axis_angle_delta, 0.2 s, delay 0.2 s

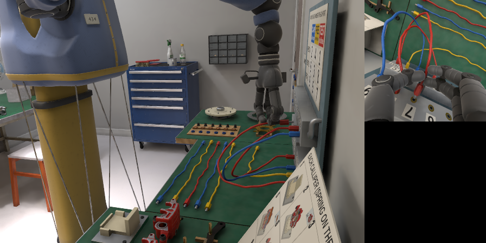R 906 -182 220, 7 -11 -99, -48 87 -13, 0, tips 0 -12 158, 15 14 159, -15 8 161. Base. Camera 1048 -1068 499, -42 86 -29, 90 43 -5

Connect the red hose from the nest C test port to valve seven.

position: 0.9 0.1 -0.1; rotation: -0.21 0.92 0.34 3.3; gripper: 0.0; thumb: 0.0 0.3 -0.2; index: 0.0 -0.2 0.0; middle: 0.0 -0.5 -0.3
base: 0.0 0.0 0.0
